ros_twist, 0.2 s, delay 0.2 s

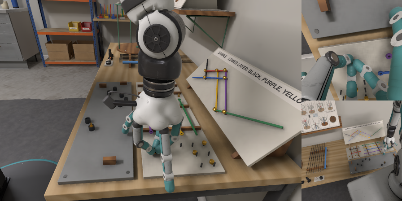R 538 -308 20, 0 0 -100, 97 26 0, 0, tips 0 -8 145, 93 -30 143, 5 7 146, -5 6 145, -96 -32 143. Camera 425 -589 320, 29 82 -49, 95 -31 4

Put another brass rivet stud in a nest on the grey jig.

twist: {linear: {x: -0.088, y: 0.095, z: 0.066}, angular: {x: 0.00, y: 0.00, z: 0.00}}
gripper: {position: 0.000}
thumb: {thumb_x: 0.000, thumb_y: 0.000, thumb_z: 0.000}
index: {index_x: 0.000, index_y: 0.000, index_z: 0.000}
middle: {middle_x: 0.000, middle_y: 0.000, middle_z: 0.000}
ring: {ring_x: 0.000, ring_y: 0.000, ring_z: 0.000}
little: {little_x: 0.000, little_y: 0.000, little_z: 0.000}
